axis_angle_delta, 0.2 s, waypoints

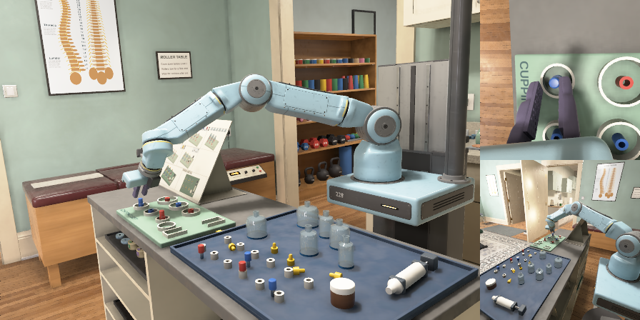R 703 -394 68, 10 -56 -82, -98 -18 0, 21. Base. Camera 1108 763 373, -55 -81 -18, -82 57 -6

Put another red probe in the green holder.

position: 0.4 9.4 1.0; rotation: 0.31 -0.09 -0.95 0.3
base: 0.0 -0.1 0.0
